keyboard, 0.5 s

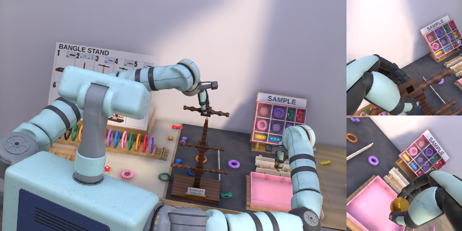R 426 867 1116, 0 100 0, 14 0 99, 21, tips 13 22 105, 18 56 105, 3 57 105. L 168 714 1183, 37 93 -4, -11 1 -99, 26, tips 12 -20 104, 17 -58 106, 4 -59 105. Base. Camera 1801, 5 53 84, 100 -9 0

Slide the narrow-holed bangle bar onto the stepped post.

R> a1 x15 L> d6 f5 s1 k1 x15
